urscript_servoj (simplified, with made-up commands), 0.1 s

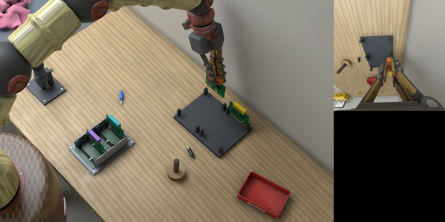R joints -33 39 23 67 -26 53 105, 685 312 143, 21 -29 -93, 81 58 0, 11. Torso joints 264. Camera 383 -668 1483, 9 55 -83, 99 -14 1
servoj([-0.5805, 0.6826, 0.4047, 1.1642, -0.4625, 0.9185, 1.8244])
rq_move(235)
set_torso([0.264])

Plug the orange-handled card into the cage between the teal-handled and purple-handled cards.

servoj([-0.5907, 0.5657, 0.4279, 1.2609, -0.4559, 0.9151, 1.8324])
rq_move(255)
